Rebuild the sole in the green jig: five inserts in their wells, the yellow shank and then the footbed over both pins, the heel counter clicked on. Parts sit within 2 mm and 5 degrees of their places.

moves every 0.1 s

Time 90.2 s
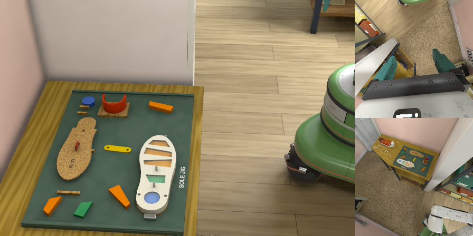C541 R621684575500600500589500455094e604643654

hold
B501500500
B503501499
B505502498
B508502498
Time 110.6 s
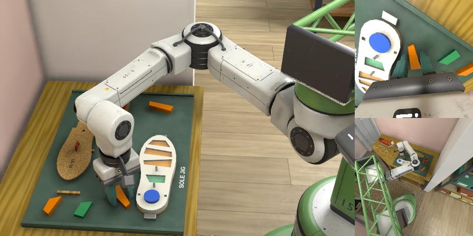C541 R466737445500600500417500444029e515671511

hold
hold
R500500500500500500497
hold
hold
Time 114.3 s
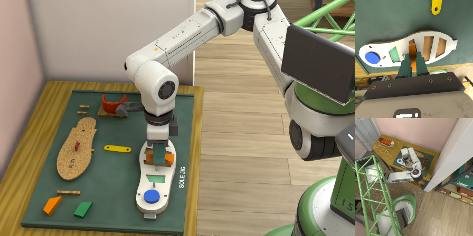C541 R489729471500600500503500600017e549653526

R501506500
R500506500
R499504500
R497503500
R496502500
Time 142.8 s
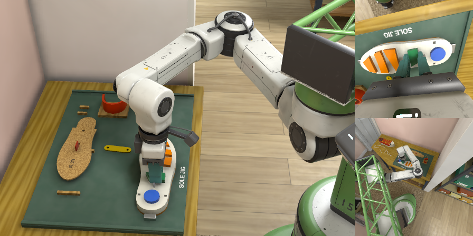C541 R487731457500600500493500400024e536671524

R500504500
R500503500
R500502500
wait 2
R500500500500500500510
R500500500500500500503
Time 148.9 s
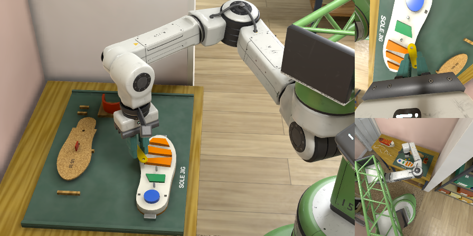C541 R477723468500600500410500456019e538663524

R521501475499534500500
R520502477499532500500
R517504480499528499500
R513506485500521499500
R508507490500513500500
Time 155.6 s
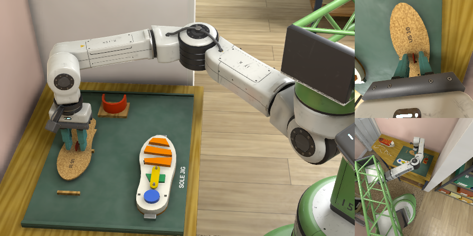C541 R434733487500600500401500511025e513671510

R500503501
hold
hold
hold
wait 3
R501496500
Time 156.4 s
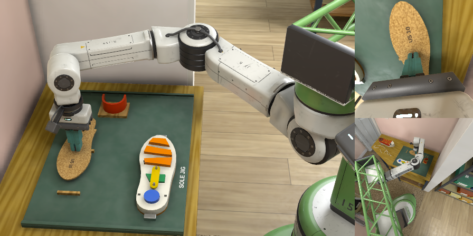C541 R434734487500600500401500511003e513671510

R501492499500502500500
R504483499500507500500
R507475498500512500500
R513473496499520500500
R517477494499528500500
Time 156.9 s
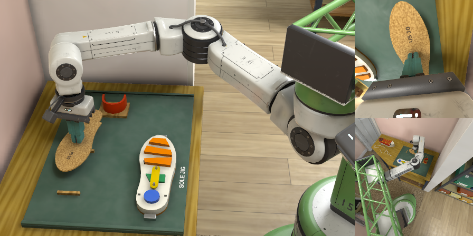C541 R437725486500600500404500528003e516666511

R520486493500534499500
R521494492500536499500
R522499493500537500500
R523499493500537500500
R523499493499537500500
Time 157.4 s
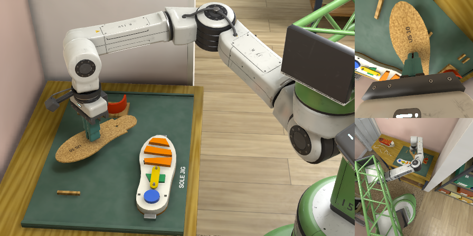C541 R448721482499600500440499580003e524660516

R522500493499537499500
R522500493500537499500
R522500492500537500500
R522499493500538500500
R522499493499538500500
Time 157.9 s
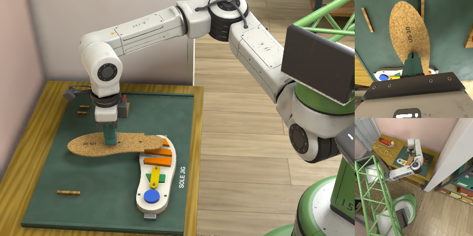C541 R458721478499600500496500600003e531655519

R522500493500537499500e513492505
R522500493500537499500
R522499493500537500500
R522499493500537500500
R522500493499537500500e513500506
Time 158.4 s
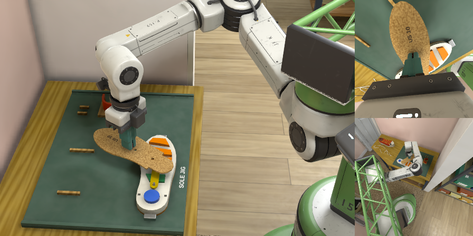C541 R471721474499600501564500577003e538649520

R522500493499537499500e512503506
R522500493500538499500e512499505
R522499493500537500500e511502505
R521501493500535500500e511503506
R519504494500532500500e509498503
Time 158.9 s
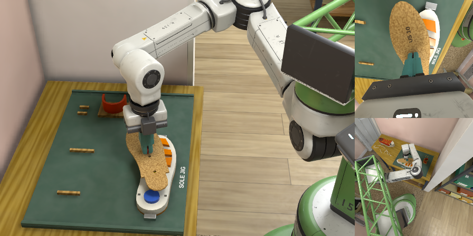C541 R482721471500600500598500521003e545650524

R514506495500525499500
R510507497500518499500
R506508498499510500500
R503506499
R501504500
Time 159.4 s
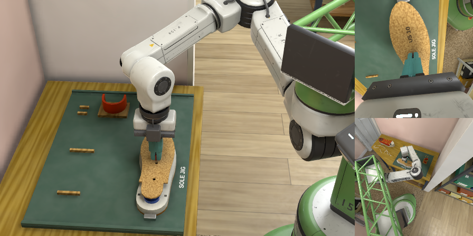C541 R487725469500600500600500493003e547649524

R500502500
hold
hold
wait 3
R499501500
R499502500
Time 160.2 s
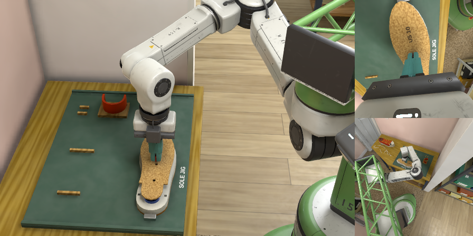C541 R487726469500600500600500493003e546650524

R500502500
R500502500
R500504500
R500505500
R501505500
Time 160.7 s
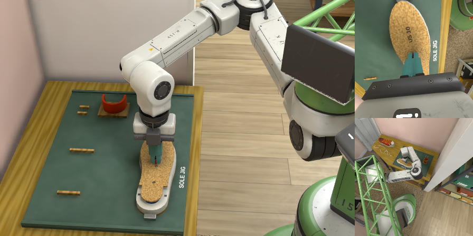C541 R487728469500600500600500493003e546651524

R500505500
R500505500
R500505500
R500503501500501500500
R500501501
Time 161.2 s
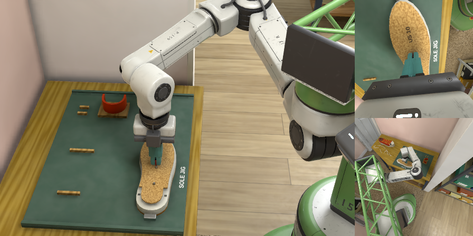C541 R487729469500600500600500493003e545651524

R500500501
R500500501500500500500
hold
hold
R501501500500500500513
hold
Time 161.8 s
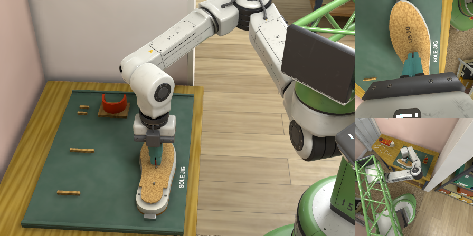C541 R487729469500600501600500493003e545651524

hold
hold
hold
R500499500
R500497500
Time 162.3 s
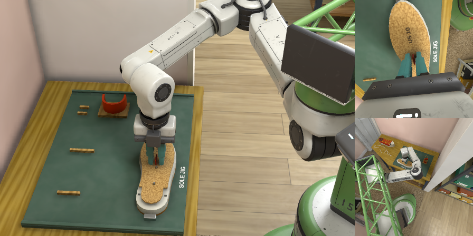C541 R487729469500600500600500493016e545651524

R500495500
R499489501500500500540
R499481502500500500540
R496478508500500500540
R491483518500500500540
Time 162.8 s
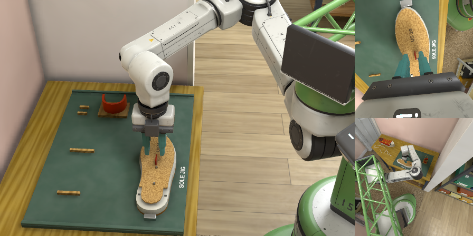C541 R486721471500600500600500493031e547648524

R485490529500500500540
R480496539500500500540
R477500546500500500540
R475501550500500500535
R474500551
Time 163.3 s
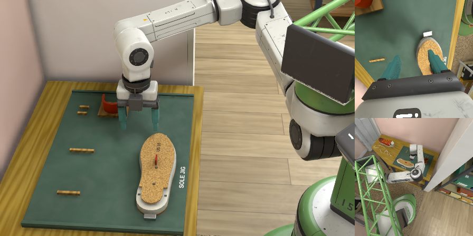C541 R475720494500600500600500493076e550651526

R474500551
R473500550
R473500551
R474501550
R475503549
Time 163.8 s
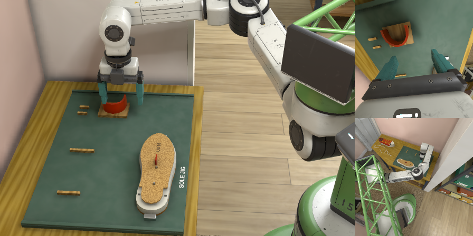C541 R461720520500600499600499493088e545656525

R477505544
R481508536
R487508524
R492507513
R497506505
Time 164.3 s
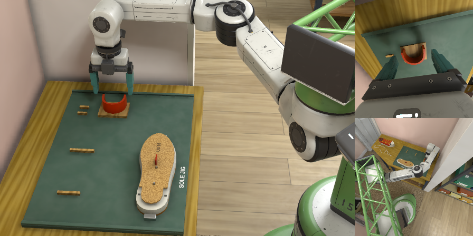C541 R455723534500600500600500493088e536662523

hold
R500501500
hold
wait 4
R500501499
R500503499
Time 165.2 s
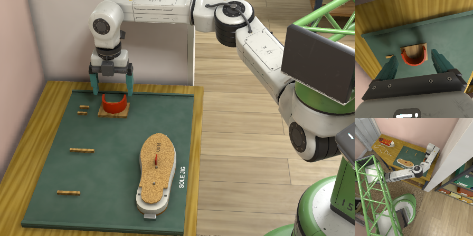C541 R454724534500600500600500493088e536662523

R500507500
R500512500
R500515500
R500516500500500500460
R500513500500500500460
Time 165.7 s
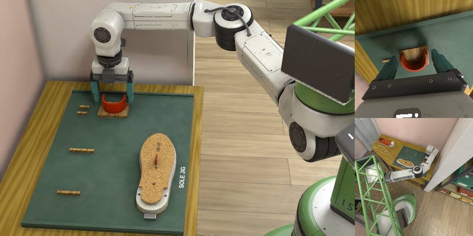C541 R454731534500600500600500493088e536666524

R500508500500500500460
R500504500
hold
R500500500500500500460
R500499500500500500460
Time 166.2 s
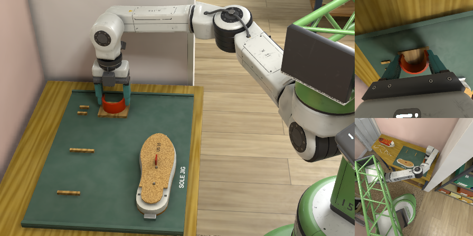C541 R454733534500600500600500493068e536667524

R500499500500500500490
R500499500500500500490
R500500500500500500490
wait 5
R500498500
R500497500
R501493498
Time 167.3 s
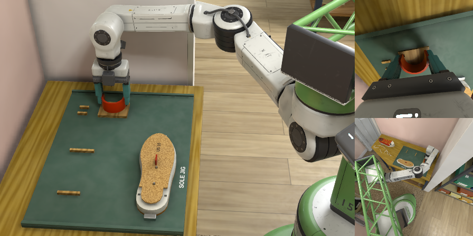C541 R454732534500600500600500493067e536667524

R502489495
R505483487
R508479477
R513477464
R516477455e515483502
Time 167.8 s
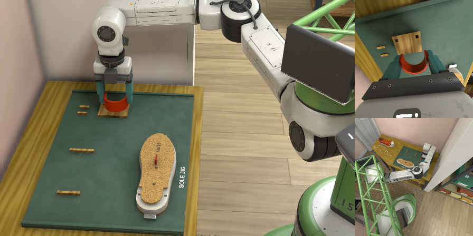C541 R458723522500600501600500493067e540660524

R518480449
R519482447
R519487446
R519492446
R519496446
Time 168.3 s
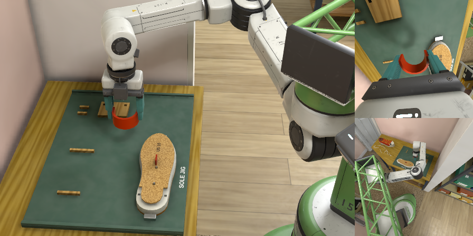C541 R467716498500600501600500493067e545651524

R519499445
R519500445
R519500446e488501496
R519499447e483509496
R518500447e480505493
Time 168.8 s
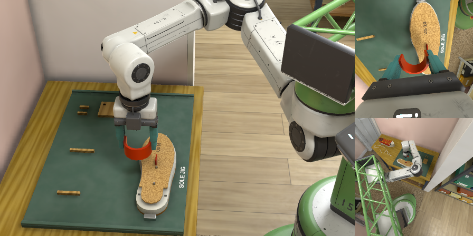C541 R477716466500600501600500493067e540650521

R518503448e477498488
R517507450
R515513459
R511516469
R507517481
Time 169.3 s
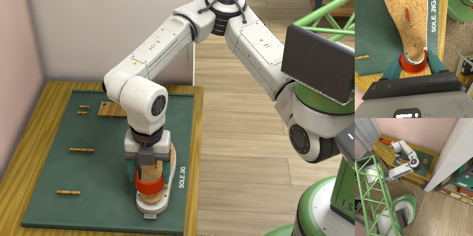C541 R484722445500600501600500493067e528649515

R504515490
R501510497
R500504499
R500501500
hold
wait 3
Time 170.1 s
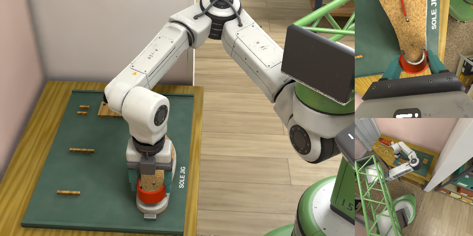C541 R485725443500600500600500493067e525651514

R500502500
R500505500
R501506500
R501506500
R500505500
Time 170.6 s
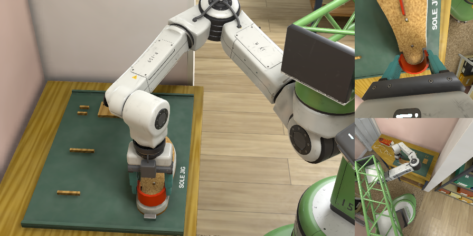C541 R485728443500600500600500493067e525652514

R500505500
R500505500
R500505500
R500507500
R500511500
R500514500
R500517500
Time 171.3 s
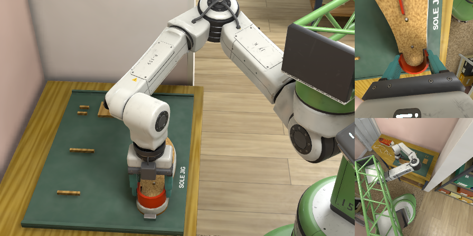C541 R485729443500600500600500493067e524653514

R500518500
R500519500
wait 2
R500512500
R500505500
R500502500
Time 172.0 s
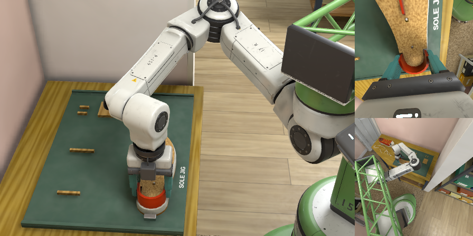C541 R485730443500600501600500493067e524653514

R500499500
R500498500
hold
hold
R500498500500500500513
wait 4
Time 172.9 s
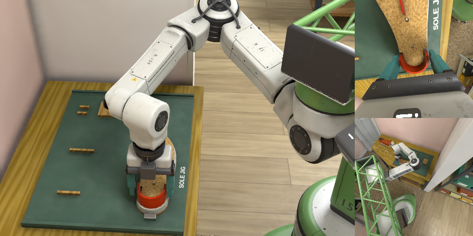C541 R485729443500600500600500493077e524653514

hold
R501498500
R501495500
R500485500
R500472500
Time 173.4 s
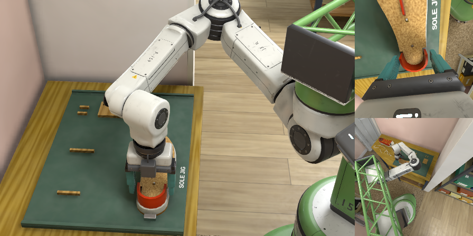C541 R485726443500600500600500493080e525651514

R500462502
R500459504e512486502
R501465506e509498505
R501478505e504506505
R500490503e501506503
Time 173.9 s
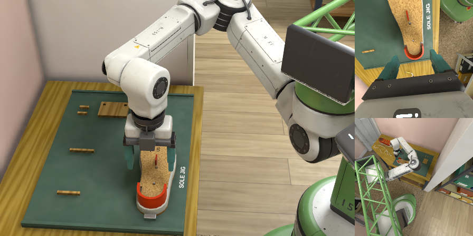C541 R485709445500600500600500493080e530646515

hold
hold
hold
hold
hold
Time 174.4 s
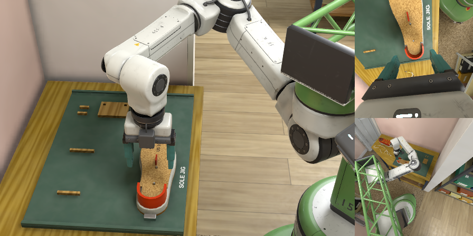C541 R485708446500600500600500493080e530647515

hold
hold
hold
hold
hold
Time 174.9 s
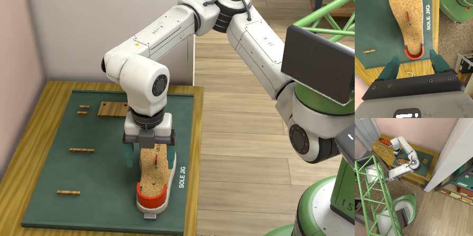C541 R485708445500600500600500493080e530647515

done
